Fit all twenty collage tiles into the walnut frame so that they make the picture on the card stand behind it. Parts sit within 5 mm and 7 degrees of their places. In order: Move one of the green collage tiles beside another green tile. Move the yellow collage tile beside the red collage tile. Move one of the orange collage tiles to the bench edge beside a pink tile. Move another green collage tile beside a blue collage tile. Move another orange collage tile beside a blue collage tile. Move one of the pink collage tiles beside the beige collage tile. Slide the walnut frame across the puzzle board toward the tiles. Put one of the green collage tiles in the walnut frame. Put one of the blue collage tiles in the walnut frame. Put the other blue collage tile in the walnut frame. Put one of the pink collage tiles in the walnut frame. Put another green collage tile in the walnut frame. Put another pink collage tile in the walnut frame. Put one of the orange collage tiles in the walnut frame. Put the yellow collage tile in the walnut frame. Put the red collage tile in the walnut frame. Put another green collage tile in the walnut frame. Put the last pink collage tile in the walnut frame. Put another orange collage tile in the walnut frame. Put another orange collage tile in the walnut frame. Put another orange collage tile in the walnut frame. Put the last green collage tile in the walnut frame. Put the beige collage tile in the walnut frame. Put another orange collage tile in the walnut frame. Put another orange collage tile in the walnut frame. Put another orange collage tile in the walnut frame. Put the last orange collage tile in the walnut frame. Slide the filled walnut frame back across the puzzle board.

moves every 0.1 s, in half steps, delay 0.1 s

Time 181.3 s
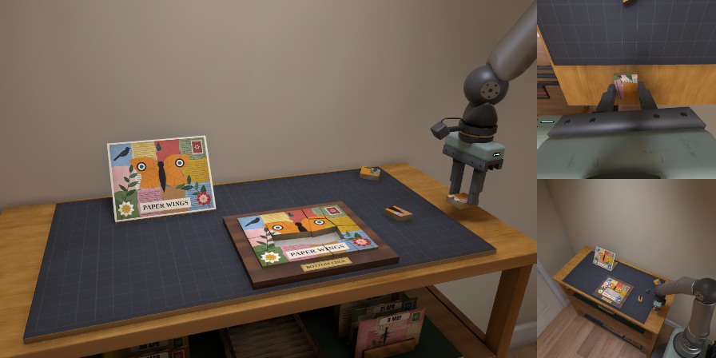C523 R599599462500600500463500593039e657471452

R423484468499504498500
R404494461500506500500
R396502456500504500500
R396502456500504500500
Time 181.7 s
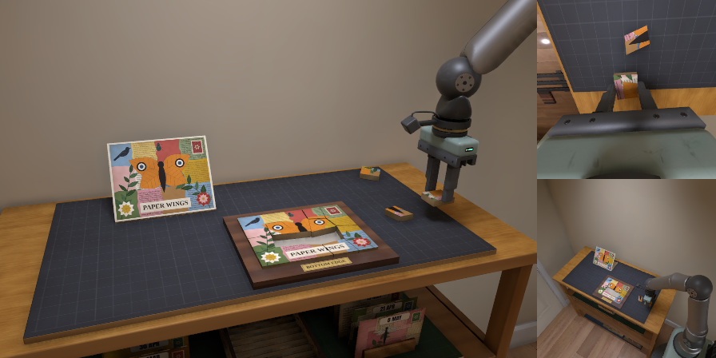C523 R581597454501600500466500594039e644474452

R394500457500506500500
R394500457
R396500456499504503500
R396502456499506503500
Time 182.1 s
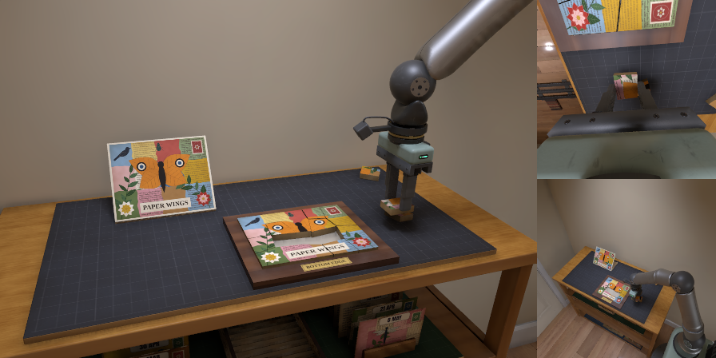C523 R558597445501600500470500595039e627482449

R396500456
R394500457500504500500
R394500457501506502500
R394502457501506502500
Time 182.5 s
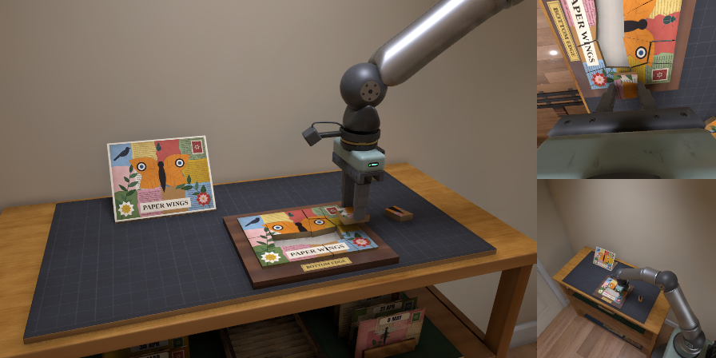C523 R534597435501600500474500596039e611493445

R396502456499504503500
R402504460499504503500
R422508466500504500500
R442512477
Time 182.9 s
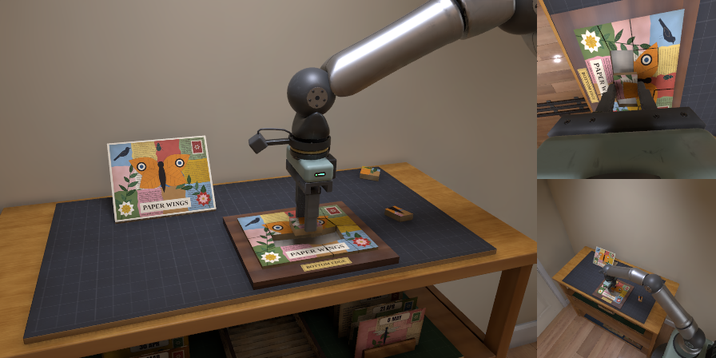C523 R514598426501600500477500597039e597509440

R469508489499502503500
R489504496
hold
hold
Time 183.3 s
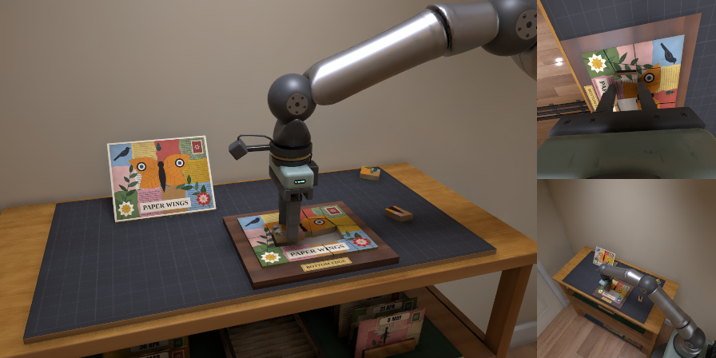C523 R510600425500600500478500597039e595513439

hold
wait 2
R501504502
R501506502
R501508502
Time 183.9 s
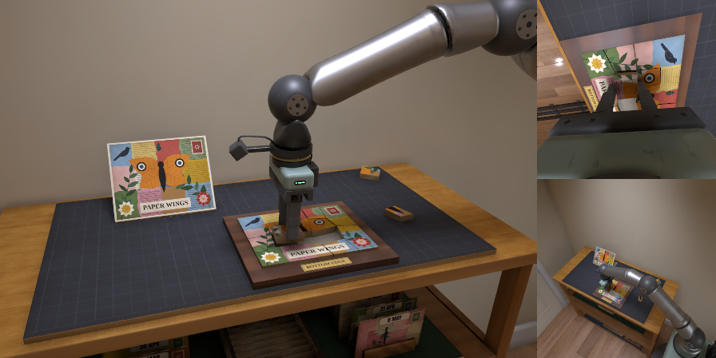C523 R510600425500600500478500597039e595513439

R500508500
R500508500
R500506500
hold
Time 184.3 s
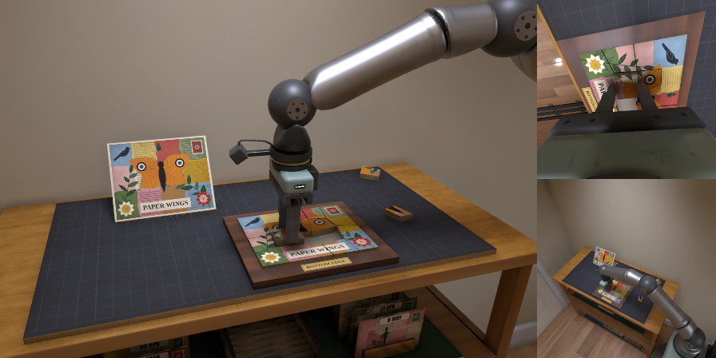C523 R510602425500600500478500597039e594514439

hold
hold
R499504498
R497508499
R497508499
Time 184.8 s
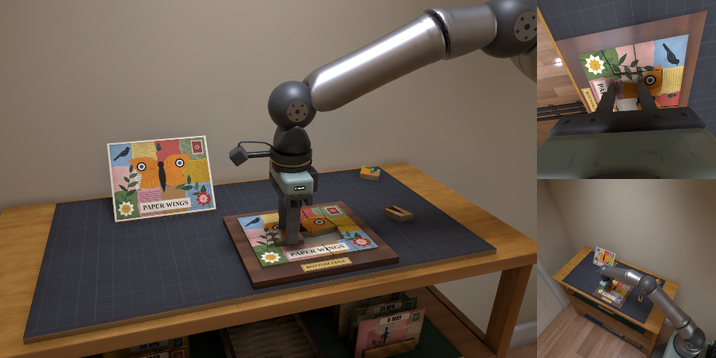C523 R510603425500600500478500597039e594514439

R500504500
hold
R500502500500500500506
hold
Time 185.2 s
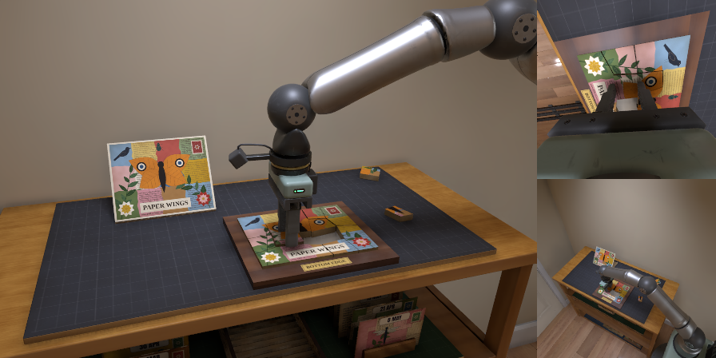C523 R510604425500600500478500597045e594515439

hold
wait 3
R500496500
R503492501
R514484507500498500500
